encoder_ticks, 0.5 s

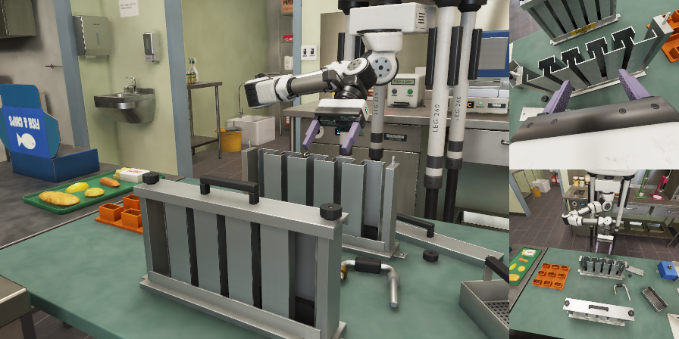R joints 57 79 -88 145 -146 92 81, 690 80 187, 78 3 -63, 2 -100 -3, 86. Torso joints 675. Base. Camera 1484 522 387, -75 -61 -27, -63 78 -3
2701,2946,1045,3693,390,3092,2969,86,675,0,0,2048

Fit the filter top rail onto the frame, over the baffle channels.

2404,3058,897,3638,395,3215,3319,110,675,0,0,2048
